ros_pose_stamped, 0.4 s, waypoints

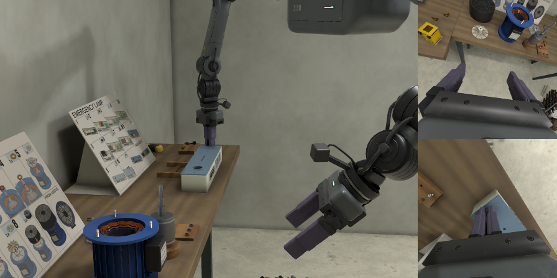R 96 -604 897, 0 0 -100, -44 90 0, 7. L 466 464 1012, 54 -48 -69, -58 -81 11, 94. Base. Camera 974 1170 1383, -43 -87 -23, -90 45 -2
right_pose: {position: {x: 0.0957, y: -0.6035, z: 0.8969}, orientation: {x: 0.228, y: -0.974, z: 0.000, w: 0.000}}
right_gripper: {position: 0.0074}
left_pose: {position: {x: 0.4658, y: 0.4635, z: 1.0118}, orientation: {x: 0.881, y: -0.263, z: 0.357, w: 0.166}}
left_gripper: {position: 0.0940}
base: {forward: 0.0000, left: 0.0000, turn_left: 0.000}

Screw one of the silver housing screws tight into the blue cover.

right_pose: {position: {x: 0.0959, y: -0.6038, z: 0.8958}, orientation: {x: -0.273, y: -0.962, z: 0.001, w: -0.003}}
right_gripper: {position: 0.0000}
left_pose: {position: {x: 0.4660, y: 0.4638, z: 1.0118}, orientation: {x: 0.881, y: -0.263, z: 0.357, w: 0.166}}
